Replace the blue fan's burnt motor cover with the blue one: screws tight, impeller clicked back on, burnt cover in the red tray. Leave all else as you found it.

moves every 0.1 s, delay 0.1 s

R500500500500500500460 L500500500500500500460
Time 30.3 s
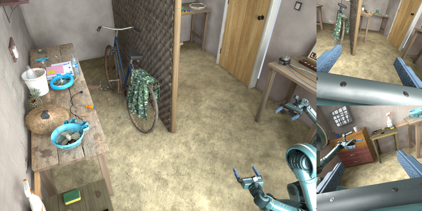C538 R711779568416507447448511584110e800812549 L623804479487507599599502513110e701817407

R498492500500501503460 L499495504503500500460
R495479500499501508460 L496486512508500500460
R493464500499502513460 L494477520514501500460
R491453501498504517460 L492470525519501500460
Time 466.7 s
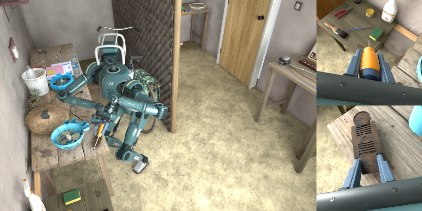C538 R378836582497572431400500504033e309780637 L405764517463570438422514561030e497748548

hold
R498489498
R496477496
R494466494
R494460493
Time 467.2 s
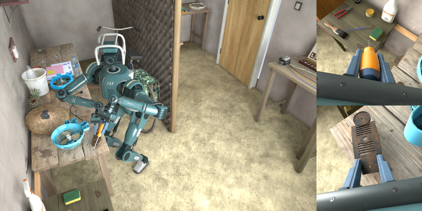C538 R377830581497572431400500504033e307774636 L405763517463570438422514561030e497748548

R493456492
R493456492
R493456491
R492456491500501499500
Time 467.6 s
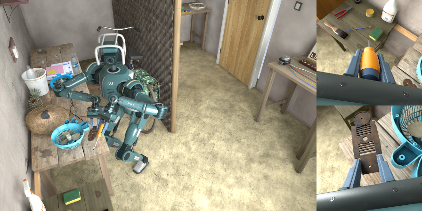C538 R375813578497572431400500504033e304765636 L405763517463570438422514562030e497748548

R487456491499504496500
R480457490498507493500
R472459489497510489500
R465461489496513486500
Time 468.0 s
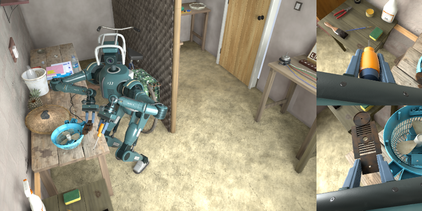C538 R369795574497571430401506510033e300754640 L405764517463570438422514562030e497748548

R461462490496515483500
R458464492496516482500
R455468497497517483500
R453472502499517485500
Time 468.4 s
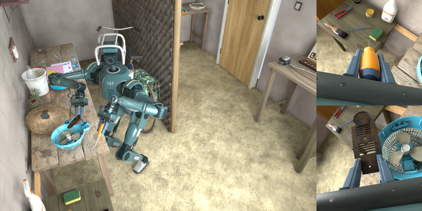C538 R353778570499568426409530529033e293752654 L405764517463570438422513562030e497748548

R452476508500516487500
R450478512501516488500
R449482516501516490500
R450484519502516491500
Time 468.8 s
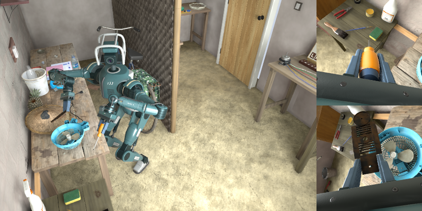C538 R332767574495568426427548549033e288751670 L405764517463570438422513562030e497748548

R450487522503516492500
R450488524503515493500
R451490527503515494500
R453492530503515495500
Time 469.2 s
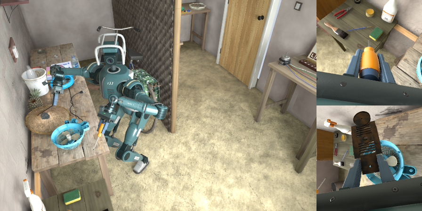C538 R310761583487571431447554565033e287750684 L405764517463570438422513562030e497748548

R456493534504515496500
R457494537505515496500
R459495539505514496500
R461496542505514496500e506498530
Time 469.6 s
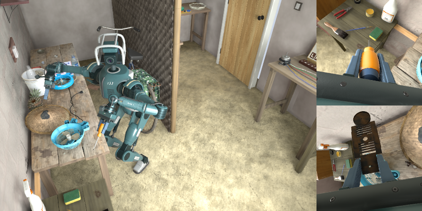C538 R291758598478576439467553578033e288750697 L405764517463570438422513562030e497748548

R464497544505514497500e508496532
R466498546505513497500e509499531
R469500548506513498500
R470500549506513498500
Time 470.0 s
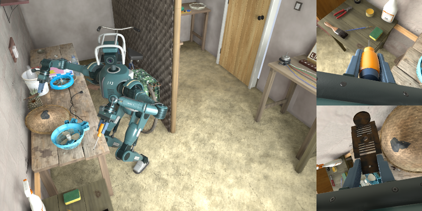C538 R275756618471581449486549586033e291749711 L405764517463570438422514562030e497748548

R472500550506513499500
R474501551506512499500
R475501552507512500500
R476500553507512500500
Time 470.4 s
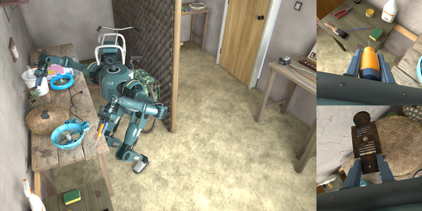C538 R263757642464586464506540591033e298751724 L405763517463570438422514562030e497748548

R479500554507512500500
R481501555507512500500
R482501555507512501500
R484500555507511502500
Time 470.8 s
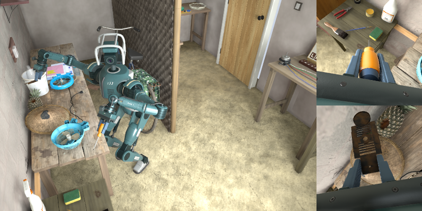C538 R255757663460589478521532592033e302752731 L405763517463570438422514562030e497748548

R487500556507511502500
R489500557508511501500
R491499557508510502500e514504516
R492499557509510503500e515505516
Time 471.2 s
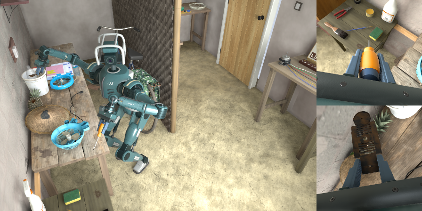C538 R249757691456590497537521590033e311754741 L405764517463570438422514562030e497748548

R494499558509511503500e516505516
R495500558509511504500e519502517
R496500559510510505500e526495520 Le500500500
R498499559511510505500e532486522
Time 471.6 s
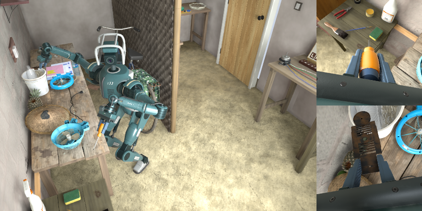C538 R247757713453587513549513586033e317755746 L405763517463570438422514562030e497748548

R500498558512511507500e533484520
R502497556512510508500e533490518
R503497549511508507500
R503498538509506506500
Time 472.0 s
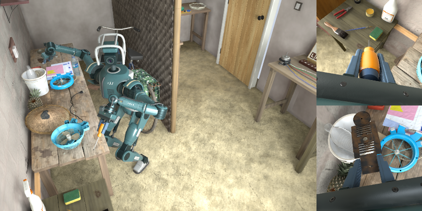C538 R248756738449578535561504579033e330750754 L405764517463570438422514562030e497749547

R502500521506504503500
hold
hold
hold
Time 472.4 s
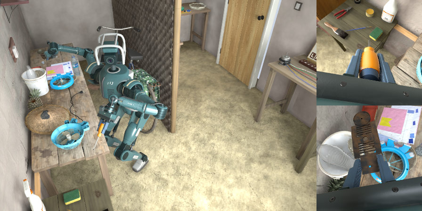C538 R249756748448572545565500576033e336749757 L405763517463570438422514562030e497748547

hold
B500497498
B500491494
B500485489
R499501501 B500479485
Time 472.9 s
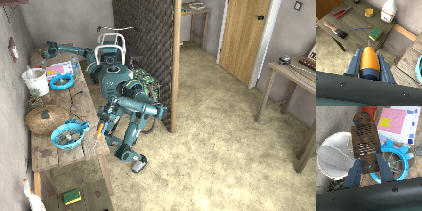C538 R248755750448572546566500575033e336749758 L403764518463570439423513562030e495748548

B499474481
B499470478
B499467476
B499465475
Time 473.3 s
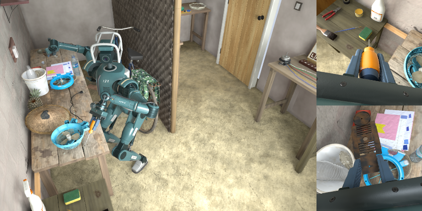C538 R245755769451572549570500571033e333749773 L385763527459570441427514567030e477748552

B499464474
B499465474
B499467476
B499469478
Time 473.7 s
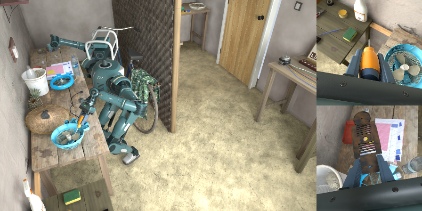C538 R244756790455572552575500566033e331749786 L367763539455570444432514572030e462748557

B500473480
B500478484
B500483488
B500489492
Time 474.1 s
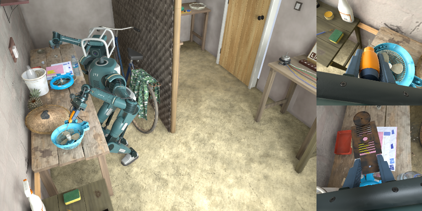C538 R243756808458572555579500561033e331749799 L351763550452570447436514576030e447748562

hold
B499497499
B498493499
B497487497
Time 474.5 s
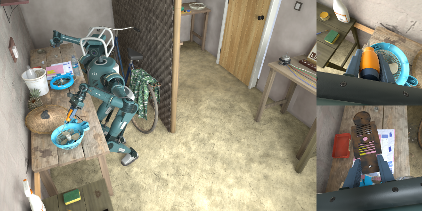C538 R243755813458572555580500560033e330749803 L347764553451570448437513577030e443748565

B496482495
B495477494
B494473493
B493469492
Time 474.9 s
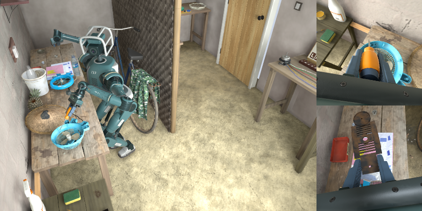C538 R242755821459572556581500559033e329749810 L343764560450570448438513577030e439748570

B492466492
B492465492
B491464491
B491464490
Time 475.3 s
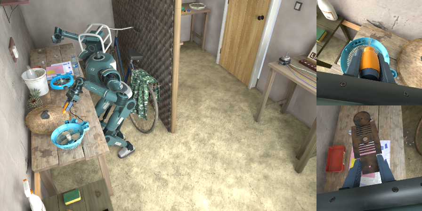C538 R239756838461572557582500557033e326749824 L334763575449570449440514579030e430748582

B492464491
B492465492
B493468492
B493471493
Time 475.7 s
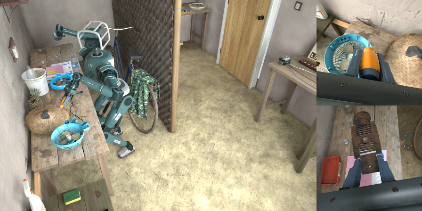C538 R237756858462572558584500555033e323749844 L323764593448570451442514581030e419748598

B494475494
B495479495
B497484496
B498490497
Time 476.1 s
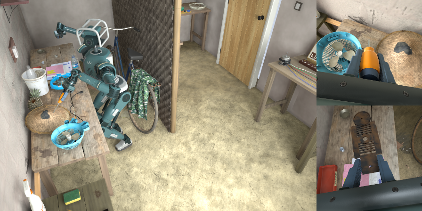C538 R236756870463572558585500553033e322749852 L318763603447570452444514581030e415748605

B499495498
hold
hold
R491505492
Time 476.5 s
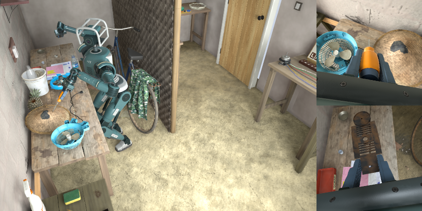C538 R235756873464572559585500553033e321749855 L316763606447570452444514582030e413748608

R481510484
R471516476500501500500
R466518471
R463520469500501500500
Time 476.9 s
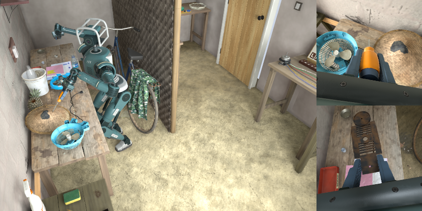C538 R226761866464572559585500552033e311748854 L316763606447570452444514582030e413748608

R463520469
R463520469
R464519469500501501500
R464519469
